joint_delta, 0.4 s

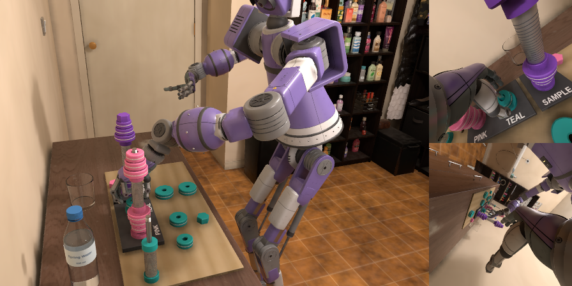R joints -42 56 38 108 -21 59 -14, 329 -352 204, 94 30 -15, -30 95 0, 96, tips 15 -12 123, 21 106 124, 4 106 125, -13 107 122. L joints 87 44 -94 89 39 -51 66, 579 192 72, 0 0 -100, -100 -1 0, 58, tips 15 -10 125, 24 -83 126, 6 -84 126, -10 -40 65. Torso joints 486. Base. Camera 666 1133 677, -30 -85 -42, -95 32 3

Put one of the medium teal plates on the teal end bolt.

R500500499500500500499500t500500500r500500500 L558583513651540416504506t500503500i500497500m500497500r500500500
